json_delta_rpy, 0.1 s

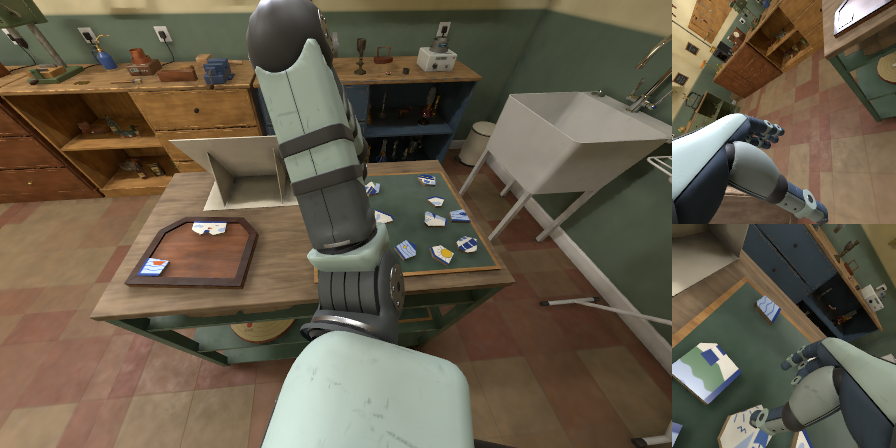R 173 -580 67, 1 4 -100, 12 -99 -4, 38, tips 12 5 105, 13 74 105, 6 37 62, -8 34 55. L 424 377 274, 1 0 -100, -87 50 -1, 81, tips 13 10 103, 18 -89 104, 3 -90 105, -11 -90 102. Base. Head -75 50. Camera 72 -73 567, 17 -62 -77, -96 -26 0

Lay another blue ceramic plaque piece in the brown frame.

{"right": {"position": {"x": -25.8, "y": -14.4, "z": -0.2}, "rotation": {"roll": -0.1, "pitch": 0.0, "yaw": -0.2}, "grip": 0.48}, "left": {"position": {"x": -0.2, "y": -0.3, "z": 0.2}}}
